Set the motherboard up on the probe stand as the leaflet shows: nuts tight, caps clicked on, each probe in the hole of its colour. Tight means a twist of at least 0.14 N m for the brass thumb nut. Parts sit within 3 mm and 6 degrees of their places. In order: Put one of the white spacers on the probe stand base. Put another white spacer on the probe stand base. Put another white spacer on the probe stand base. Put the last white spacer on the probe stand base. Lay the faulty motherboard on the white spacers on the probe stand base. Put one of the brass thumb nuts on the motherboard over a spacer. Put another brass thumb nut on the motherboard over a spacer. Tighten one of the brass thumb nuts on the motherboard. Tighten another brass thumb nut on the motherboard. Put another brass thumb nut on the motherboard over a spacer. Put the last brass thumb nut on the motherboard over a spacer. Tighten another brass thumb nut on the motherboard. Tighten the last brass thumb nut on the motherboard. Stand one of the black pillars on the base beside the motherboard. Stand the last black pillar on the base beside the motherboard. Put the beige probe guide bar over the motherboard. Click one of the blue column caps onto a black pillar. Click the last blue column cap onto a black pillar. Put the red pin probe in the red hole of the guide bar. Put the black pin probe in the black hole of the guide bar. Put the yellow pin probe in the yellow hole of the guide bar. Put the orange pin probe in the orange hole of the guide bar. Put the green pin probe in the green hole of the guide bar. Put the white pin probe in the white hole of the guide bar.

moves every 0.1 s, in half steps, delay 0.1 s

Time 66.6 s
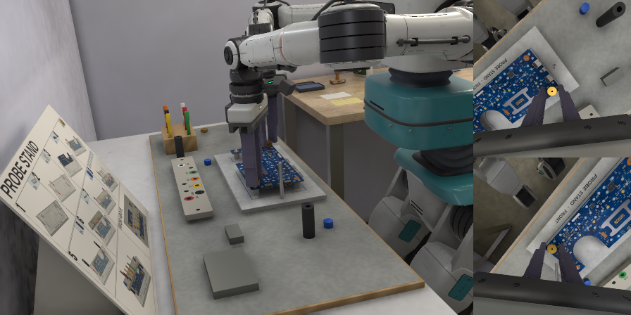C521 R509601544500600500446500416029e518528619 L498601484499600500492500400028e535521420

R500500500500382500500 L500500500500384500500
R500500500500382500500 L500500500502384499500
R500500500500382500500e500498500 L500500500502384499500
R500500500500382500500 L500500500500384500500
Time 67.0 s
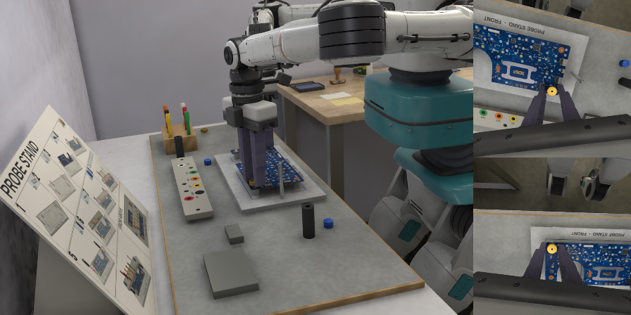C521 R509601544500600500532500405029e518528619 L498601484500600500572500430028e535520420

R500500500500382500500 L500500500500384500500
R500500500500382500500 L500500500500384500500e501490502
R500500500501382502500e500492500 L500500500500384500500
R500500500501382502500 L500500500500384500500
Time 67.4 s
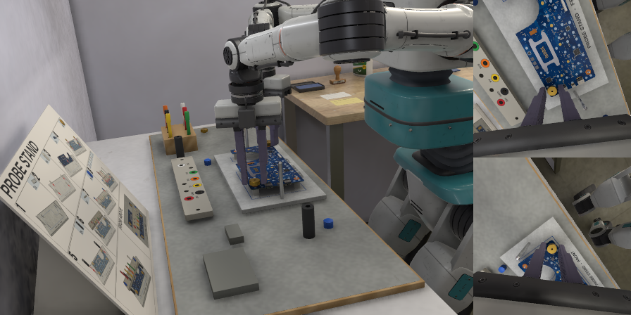C521 R509601544500600500594500465029e518528619 L498601484500600500599500511028e535519420

R500498500500382500500 L501500502500384500500e500488503
R500500500500382500500 L500500500500384500500
R498502501500382500500 L500500500500384500500
R500500500500382500500 L500500500500384500500
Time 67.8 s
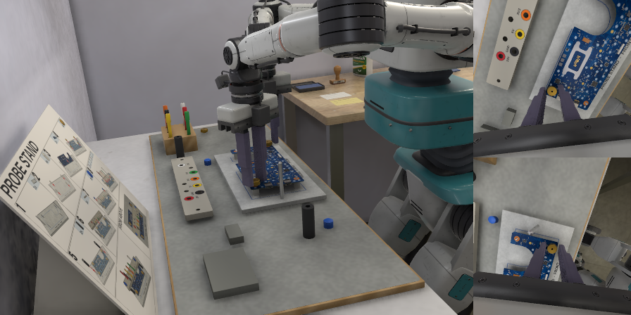C521 R509601544500600500586500551029e518528619 L498601484500600500555500584028e535517421

R500498500500382500500 L500500500498384501500
R500500500500382500500e499496498 L500500500498384501500e501486504
R500502500500382500500 L500500500500386500500
R500500500500382500500 L500500500500386500500
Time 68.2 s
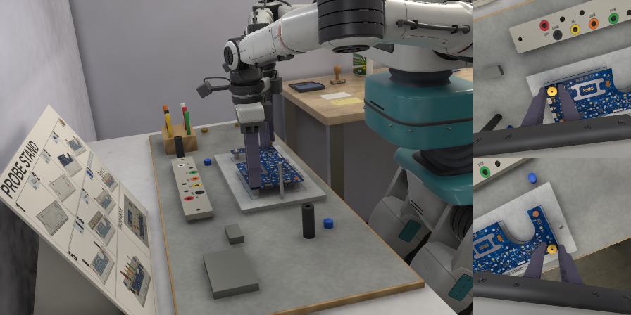C521 R509601544500600500514500599029e518528619 L498601484500600500471500596028e535515422

R500500500500382500500 L500500500500384500500e501486504
R500500500498382501500 L500500500500384500500
R500500500498382501500e502494503 L500500500500384500500
R500500500500382500500 L500500500500384500500
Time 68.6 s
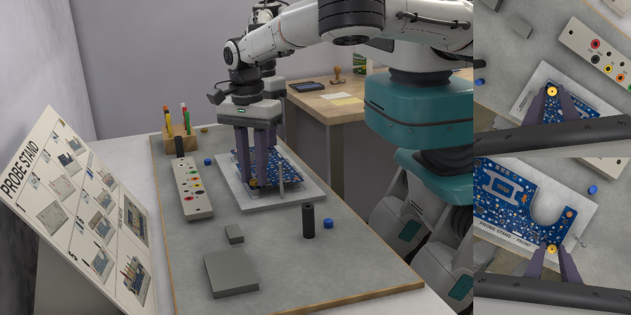C521 R509601544500600500431500573029e518528619 L498601484500600500408500539028e535512422

R500498500500390500471 L500498500500392500472e500484507
R500500500500432500500 L500498500500432500500
R500500500500476500500 L500500500500476500500
hold
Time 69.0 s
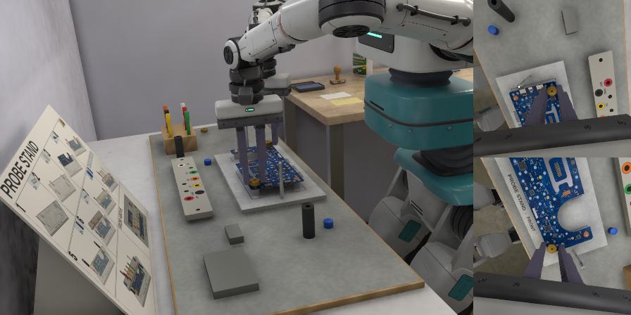C521 R509601544500600500404500528029e518528619 L498601484500600500401500488020e535510423

R500500500
hold
R500500500500508500500 L500502500500508500500
R500500500500550500500 L500502500500550500500
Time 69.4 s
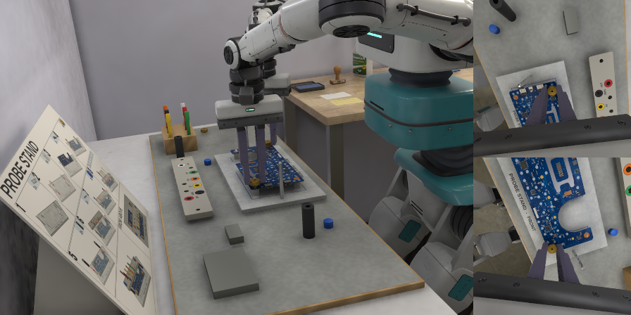C521 R509601544500600500405500530021e518528619 L498601484500600500401500490020e535510423

R500500500500594500500 L500502500500592500500
R500500500500614500500e500496500 L500502500500612500500
R500500500500618500500 L500502500500618500500
R500500500500618500500 L500502500500618500500
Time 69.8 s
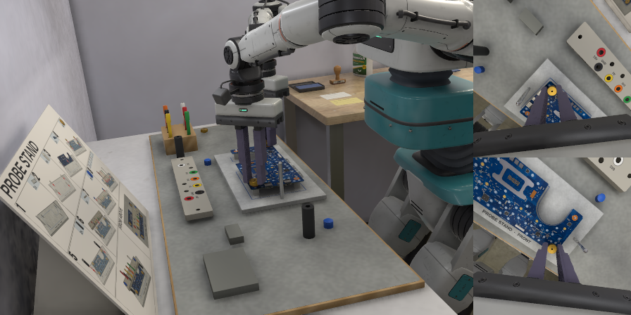C521 R509601544500600500454500589021e518528619 L498601484500600500422500563020e535513422

R500500500500618500500 L500502500500616500500
R500500500500618500500e500498500 L500502500500616500500e500508497
R500500500500618500500 L500502500500616500500
R500500500500618500500 L500502500500616500500
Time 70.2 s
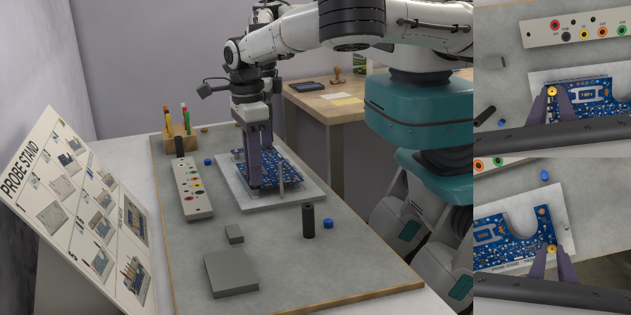C521 R509601544500600500540500591021e518528619 L498601484500600500498500600020e535515421

R500500500500618500500e500500500 L500502500500616500500
R500500500500618500500 L500502500500616500500
R500500500500618500500e500496500 L500502500500616500500
R500500500500618500500 L500502500500616500500
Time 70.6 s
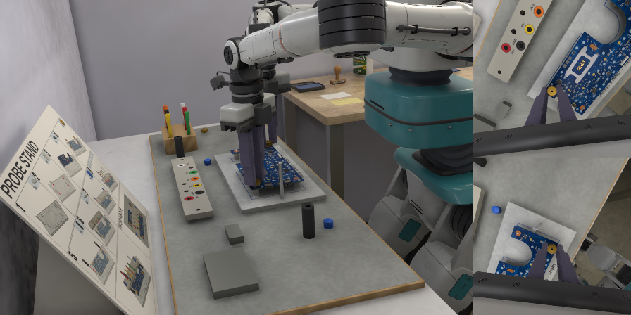C521 R509601544500600500597500526021e518528619 L498601484500600500576500565020e535517420

R500500500500618500500 L500502500500616500500
R500500500500620500500e501496502 L500502500500616500500
R500500500500618500500 L500502500500616500500e500504500
R500500500500618500500 L500502500500616500500
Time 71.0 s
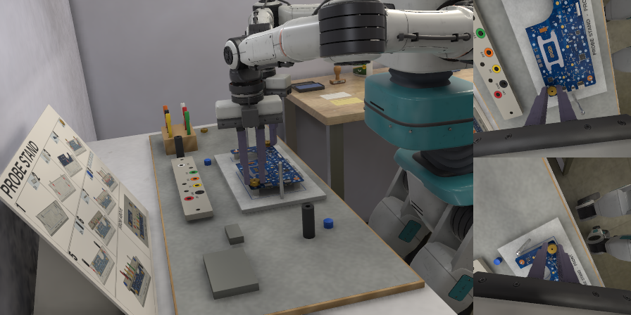C521 R509601544500600500581500441021e518527619 L498601484500600500599500483020e535520420

R500500500500618500500 L500502500500616500500
R500500500500618500500 L500502500500616500500
R500500500500618500500 L500502500500616500500e500504500
R500500500500618500500 L500502500500616500500
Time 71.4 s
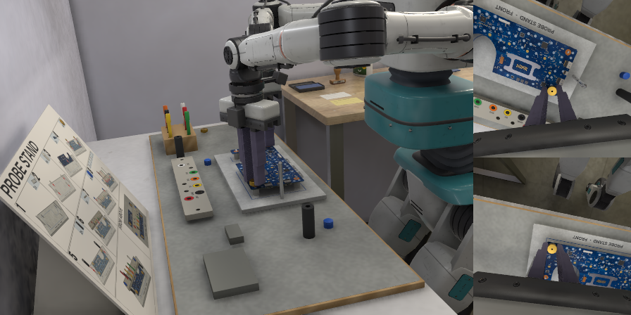C521 R509601544500600500504500400021e518528619 L498601484500600500550500413020e535521420

R500500500500618500500 L500502500500616500500
R500500500500618500500e500500500 L500502500500616500500
R500500500500618500500 L500502500500616500500
R500500500500618500500e500496500 L500502500500616500500
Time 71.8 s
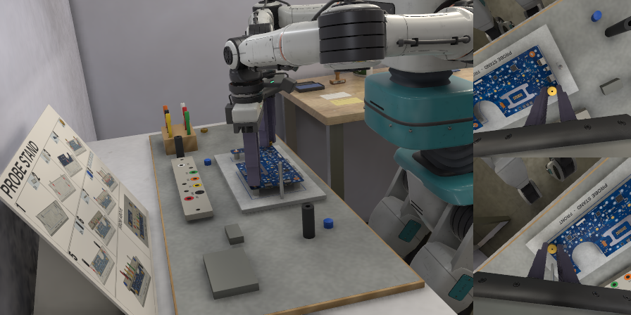C521 R509601544500600500425500434021e518529619 L498601484500600500465500406020e535522420

R500500500500610500500 L500502500500608500500
R500500500500570500500 L500502500500568500500
L500502500500524500500
R500500500500504500500
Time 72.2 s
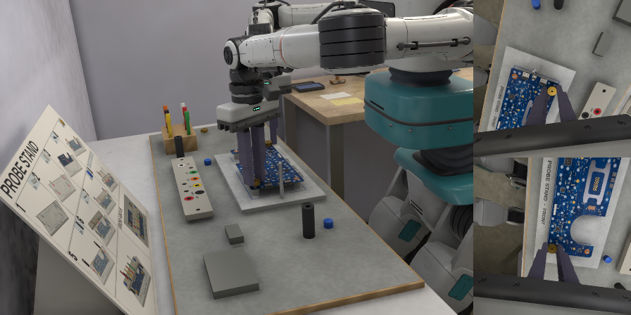C521 R509601544500600500402500481021e518528619 L498601484500600500423500436020e535523419

hold
hold
R500500500500500500510 L500502500500500500510
R500500500500500500509 L500502500500500500509
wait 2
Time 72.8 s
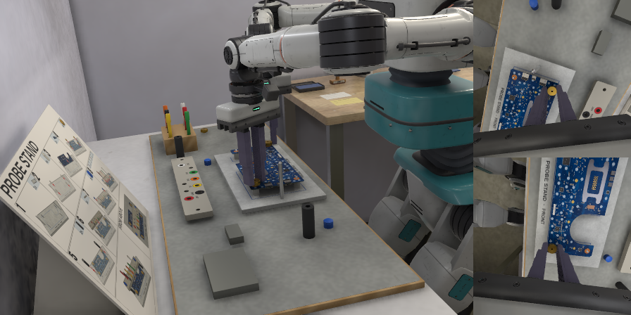C521 R509601544500600500402500482024e518529619 L498601484500600500423500437024e535523419

hold
hold
R500500500500492500500 L500498500500490500500
R500500500500450500500 L500498500500450500500e500490503
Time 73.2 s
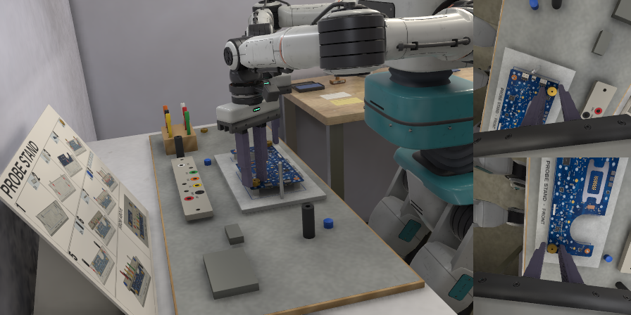C521 R509601544500600500402500479030e518529619 L498601484500600500425500434029e535523419

R500500500500406500500 L498500501500406500500
R500500500500386500500e500496500 L500500500500386500500
R500500500500382500500 L500500500500382500500
R500500500500382500500 L500500500500382500500
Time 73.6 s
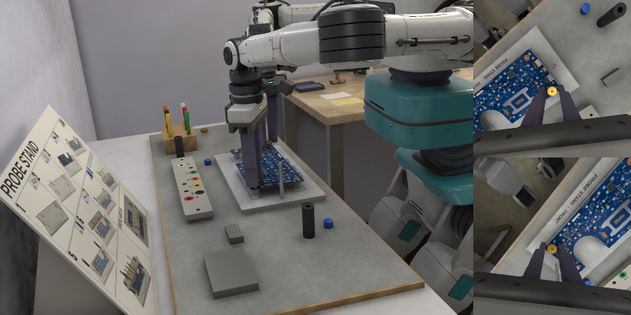C521 R509601544500600500446500416030e518528619 L498601484500600500493500400029e535522420

R500500500500382500500 L500500500500382500500
R500500500500382500500e500496500 L500500500500382500500e501488502
R500500500500382500500 L500500500500382500500
R500500500500382500500 L500500500500382500500
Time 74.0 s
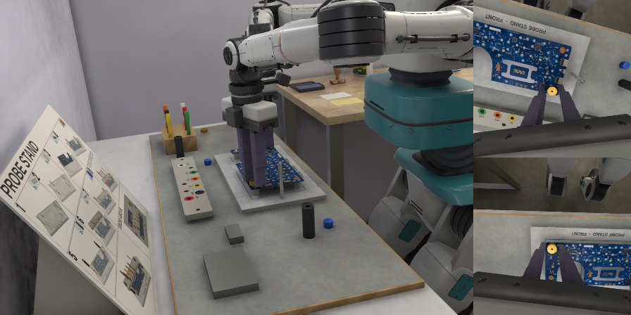C521 R509601544500600500532500405030e518528619 L498601484500600500574500432029e535520420

R500500500500382500500e500500500 L500500500500382500500
R500500500500382500500 L500500500500382500500
R500500500500382500500 L500500500500382500500
R500500500501382502500e499496498 L500500500501382502500e501488502
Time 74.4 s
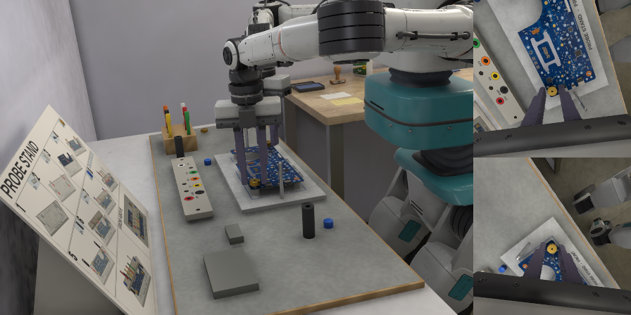C521 R509601544500600500594500465030e518529619 L498601484500600500599500515029e535519420

R500500500501382502500 L500500500501382502500
R500500500500382500500 L501500502500382500500
R500502500500382500500e500498500 L500500500500382500500
R498500501500382500500 L500500500500382500500
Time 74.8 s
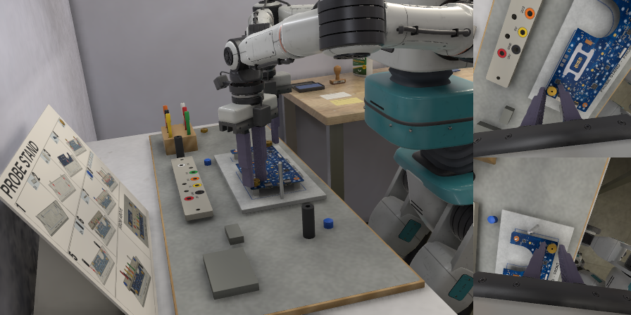C521 R509601544500600500586500551030e518528619 L498601484500600500550500587029e535517421

R500498500500382500500 L500500500500382500500
R500500500500382500500 L500500500500382500500e501486504
R500502500500382500500 L500500500500382500500
R500500500500382500500e500494500 L500500500500382500500
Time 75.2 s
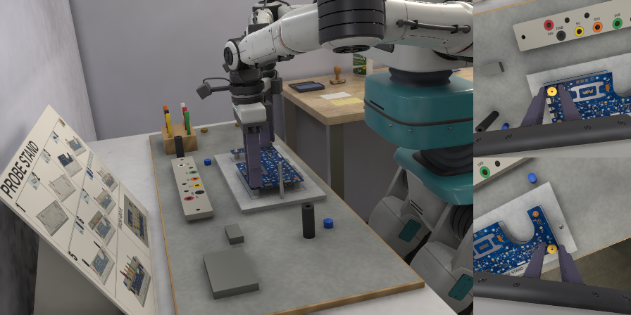C521 R509601544500600500514500599030e518529619 L498601484500600500464500593029e535514421

R500500500500382500500 L499500498500382500500
R500500500500382500500 L500500500500382500500e500484507
R500500500500382500500 L500500500500382500500
R500500500500382500500 L500500500500382500500
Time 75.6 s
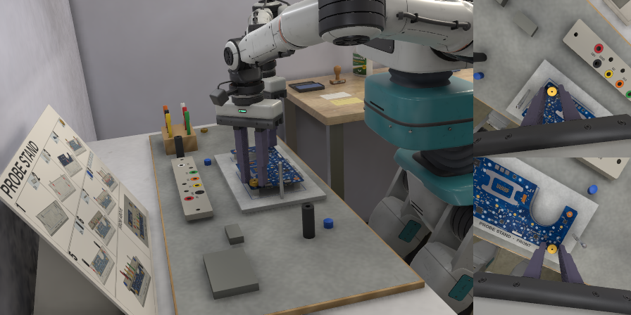C521 R509601544500600500431500573030e518528619 L498601484500600500405500530029e535512422

R500500500499390498471e501494502 L500500500500390500471
R500500500499430498500 L500500500500430500500
hold
hold
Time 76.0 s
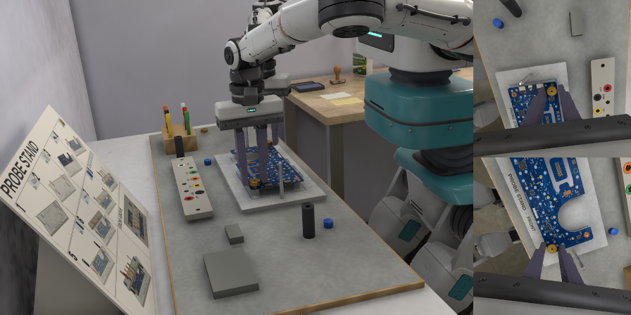C521 R509601544500600500404500528030e518528619 L498601484499600500403499477023e535510423

hold
L500500500
R500500500500508500500 L500500500500508500500
R500500500500550500500 L500500500500550500500
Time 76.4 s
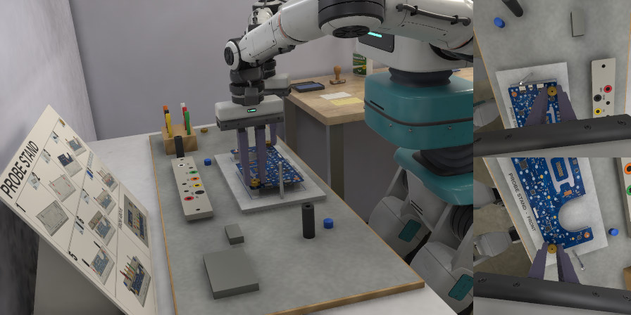C521 R509601544500600500405500530021e518528619 L498601484500600500402500480020e535510423

R500500500500594500500 L500500500500594500500
R500500500500614500500 L500500500500614500500
R500500500500618500500 L500500500500618500500
R500500500500618500500e499496498 L500500500500618500500e499510498
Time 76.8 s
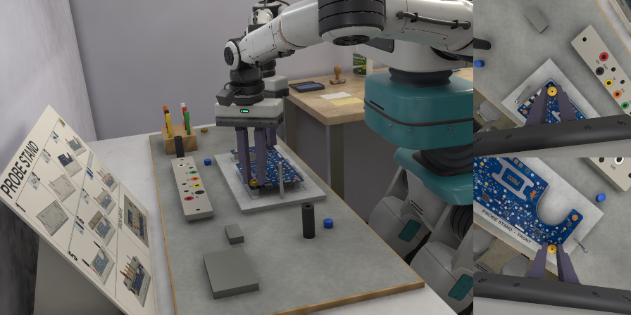C521 R509601544500600500454500589021e518529619 L498601484500600500417500556020e535513422

R500500500500618500500 L500500500500618500500
R500500500500618500500 L500500500500618500500
R500500500500618500500 L500500500500618500500
R500500500500618500500e499496498 L500500500500618500500e498506501
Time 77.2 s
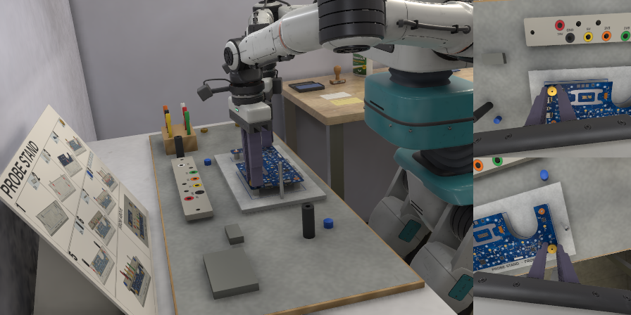C521 R509601544500600500541500591021e518529619 L498601484500600500491500600020e535516421

R500500500500618500500 L500500500500618500500
R500500500502618499500 L500500500500618500500
R500500500502618499500e499496498 L500500500500618500500
R500500500500618500500 L500500500500618500500e500506497
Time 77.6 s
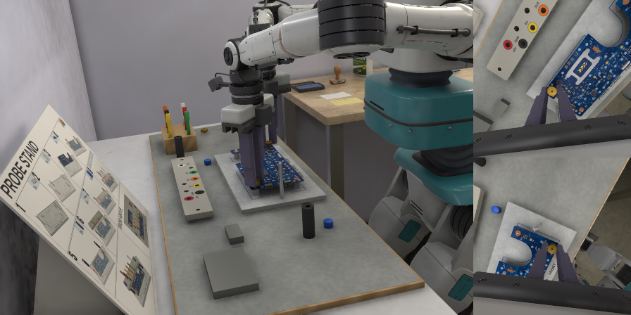C521 R509601544500600500597500526021e518528619 L498601484500600500572500569020e535518420

R500500500500618500500 L500500500500618500500
R500500500500618500500 L500500500500618500500
R500500500500618500500 L500500500500618500500
R500500500500618500500 L500500500500620500500e498506501
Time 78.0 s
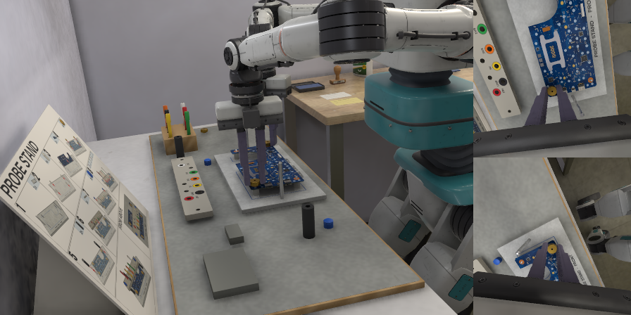C521 R509601544500600500581500441021e518528619 L498601484500600500599500488020e535520420

R500500500500618500500 L500500500500620500500
R500500500500620500500e500496500 L500500500500620500500
R500500500500620500500 L500500500500620500500
R500500500500620500500 L500500500500620500500
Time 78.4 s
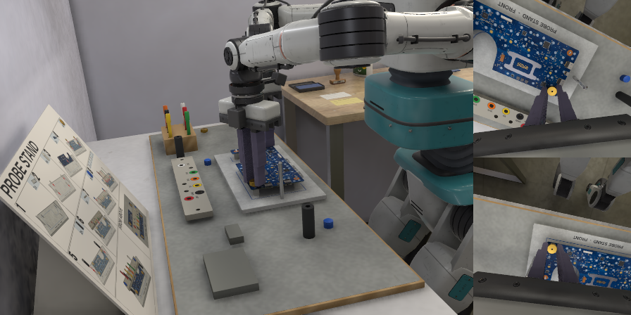C521 R509601544500600500505500400021e518528619 L498601484500600500553500415021e535521420

R500500500500620500500 L500500500500620500500e500500500
R500500500500620500500 L500500500500622500500
R500500500500620500500e500496500 L500500500500620500500
R500500500500622500500 L500500500500620500500
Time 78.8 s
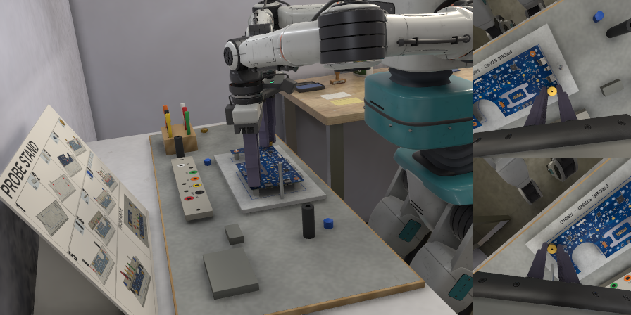C521 R509601544500600500425500433021e518528619 L498601484500600500468500405021e535522419

R500500500500612500500 L500500500498612501500
R500500500498572501500 L500500500498570501500
L500500500500528500500
R500500500500504500500
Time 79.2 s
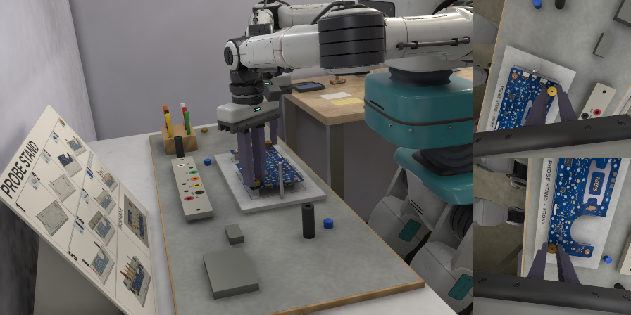C521 R509601544500600500402500481021e518529619 L498601484500600500424500435020e535523419

hold
R500500500500500500512 L500500500500500500511
hold
hold
hold
